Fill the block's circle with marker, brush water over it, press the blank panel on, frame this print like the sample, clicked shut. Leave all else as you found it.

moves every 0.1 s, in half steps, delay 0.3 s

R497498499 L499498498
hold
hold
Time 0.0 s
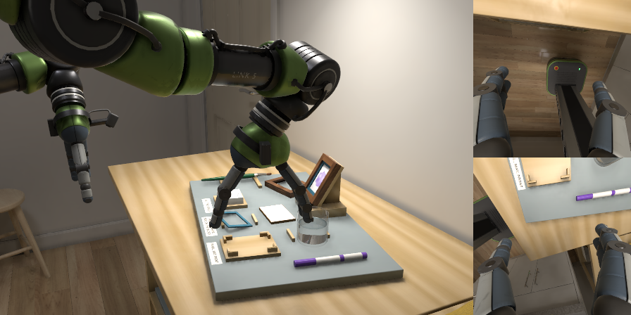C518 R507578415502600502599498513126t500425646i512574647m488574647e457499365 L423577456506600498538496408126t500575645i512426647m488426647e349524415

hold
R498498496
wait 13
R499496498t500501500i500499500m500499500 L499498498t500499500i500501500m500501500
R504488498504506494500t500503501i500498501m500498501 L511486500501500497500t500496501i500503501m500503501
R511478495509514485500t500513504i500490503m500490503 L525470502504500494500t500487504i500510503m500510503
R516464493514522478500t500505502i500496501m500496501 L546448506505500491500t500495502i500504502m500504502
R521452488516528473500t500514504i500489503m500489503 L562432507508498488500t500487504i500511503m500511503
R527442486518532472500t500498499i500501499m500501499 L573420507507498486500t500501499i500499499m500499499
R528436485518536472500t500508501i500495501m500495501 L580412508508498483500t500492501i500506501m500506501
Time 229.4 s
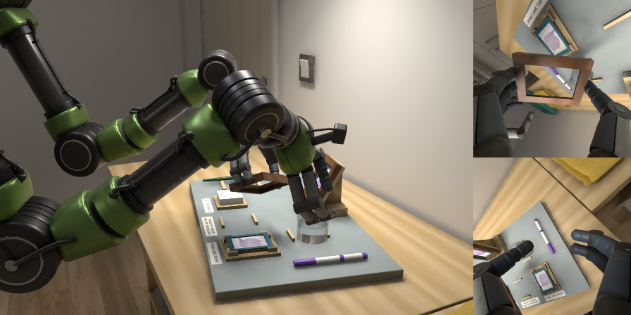C518 R533573415549587511473527408054t500464633i512535635m488535635e426572386 L509578457516582445562535570099t500557645i512441647m488441646e415569487

L491512469532540494500
L491516469533540496500
L490520467533540496500
L488522468533540496500
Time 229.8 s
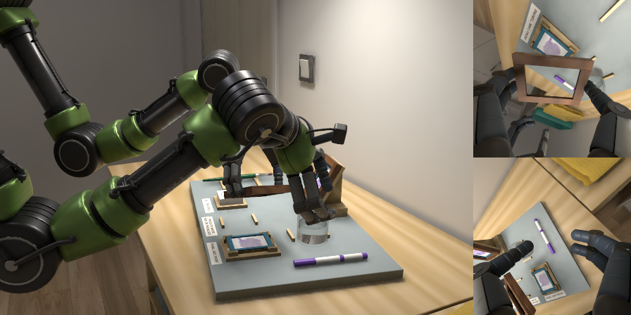C518 R533573415549587511473527408054t500464633i512535635m488535635e426572386 L508581453507590458578522559099t500557645i512441647m488441646e416568483

L488524468533538496500
L488526468533538496500
L488530468533538496500
L489536470531536497500
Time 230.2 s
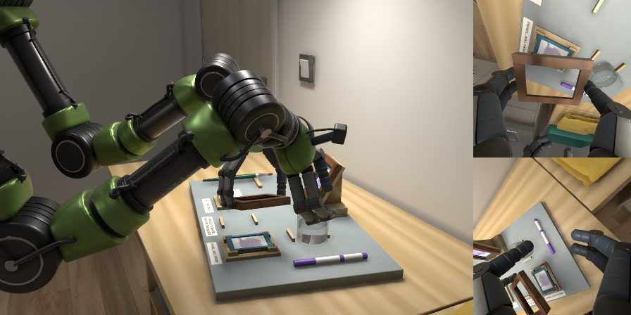C518 R533573415549587511473527408054t500464633i512535635m488535635e426572386 L506584448501597475590510543099t500557645i512441647m488441646e416567479

L490544478523528498500
L493550485514518498500
L495538494
hold
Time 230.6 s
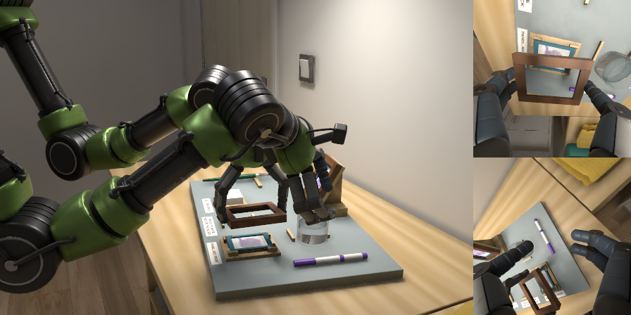C518 R533573415549587511473527408054t500464633i512535635m488535635e426572386 L505589443499600493597502524099t500557645i512441647m488441646e415567475

L498506501
hold
hold
hold
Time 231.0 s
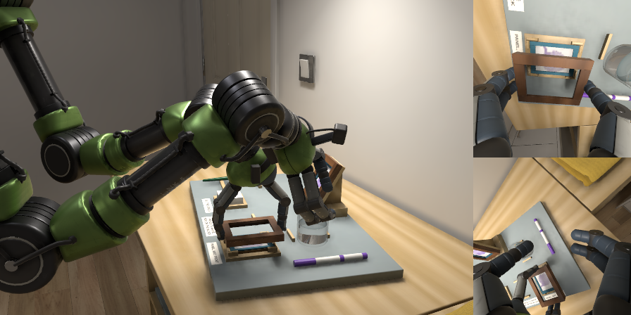C518 R533573415549587511473527408054t500464633i512535635m488535635e426572386 L504596441500600500599500516099t500557645i512441647m488441646e413568474

hold
hold
L497498503
hold
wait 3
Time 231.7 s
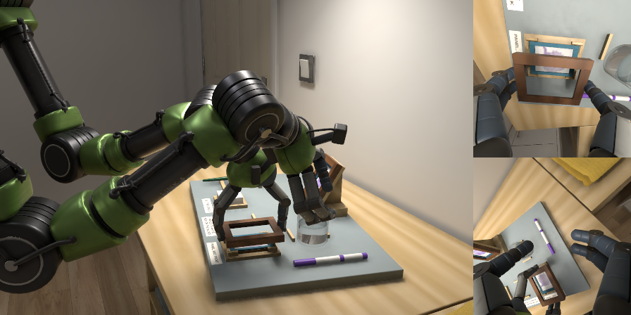C518 R533573415549587511473527408054t500464633i512535635m488535635e426572386 L504596441500600500599500516099t500557645i512441647m488441646e413568474

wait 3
L497510512
L495522524
L493532534502500499500
L493532534
L494528525
L498522514
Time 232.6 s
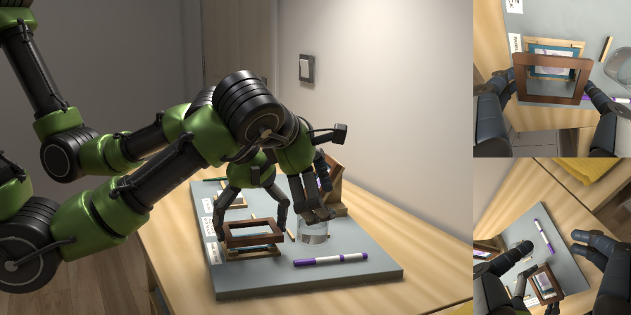C518 R533573415549587511473527408054t500464633i512535635m488535635e426572386 L504597443500600500599500516099t500557645i512441647m488441646e412568475

L498518505
L496516502
L498514501
L496516502
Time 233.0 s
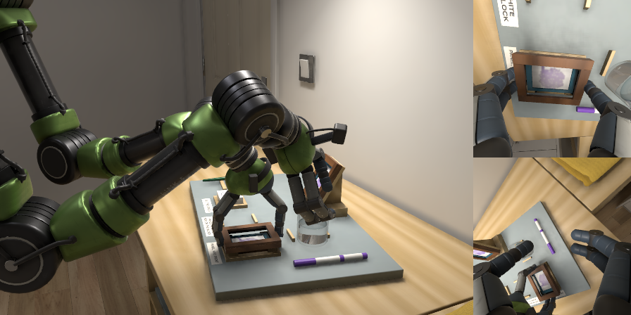C518 R533573415549587511473527408054t500464633i512535635m488535635e426572386 L503602447500600500599500516099t500557645i512441647m488441646e410570478

L498516501
L496522502
L498526501
L496530502
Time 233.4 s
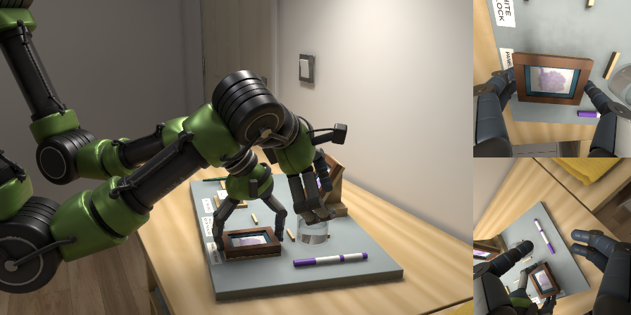C518 R533573415549587511473527408054t500464633i512535635m488535635e426572386 L503604447500600500599500516099t500557645i512441647m488441646e409570478

hold
L496528502
hold
hold
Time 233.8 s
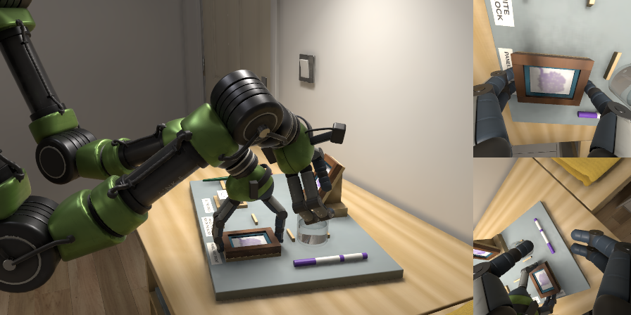C518 R533573415549587511473527408054t500464633i512535635m488535635e426572386 L504605447500600500599500516099t500556645i512440646m488440646e409570478

Li500540499m500541498
hold
L494518501
L494508501
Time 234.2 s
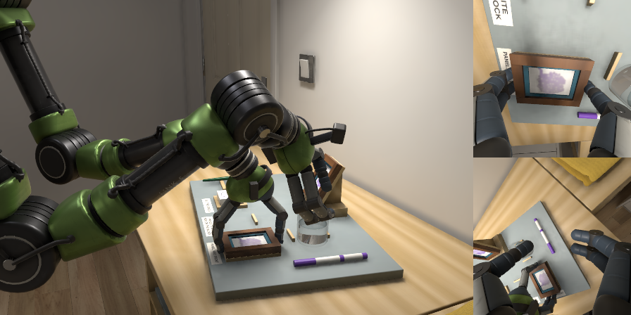C518 R533573415549587511473527408054t500464633i512535635m488535635e426572386 L504605447501600500599499516099t500556645i512440646m488440646e409570478

L494496501
L496484500
L496480500
L496480500
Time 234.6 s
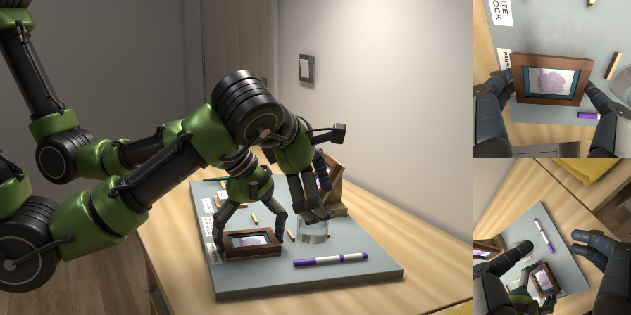C518 R533573415549587511473527408054t500464633i512535635m488535635e426572386 L504605447500600500599500516099t500556645i512440646m488440646e409570478

hold
hold
hold
hold
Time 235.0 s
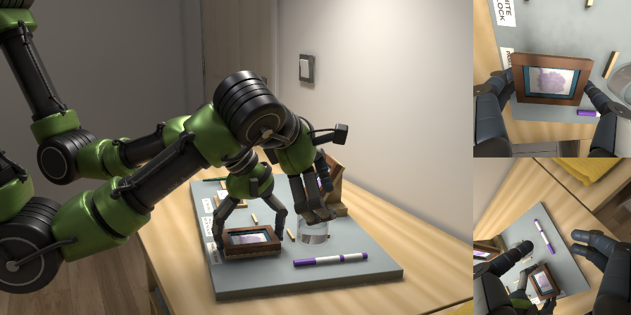C518 R533573415548587511473527408054t500464633i512535635m488535635e426572386 L503603447500600500599500516099t500556645i512440646m488440646e409570478

hold
hold
hold
hold
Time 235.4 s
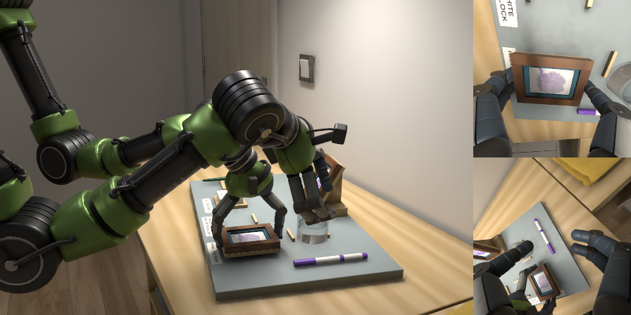C518 R533573415549587511473527408054t500464633i512535635m488535635e426572386 L503603447500600501599500516099t500556645i512440646m488440646e409570478

L498502501
L498508501
L498512501
L498512501
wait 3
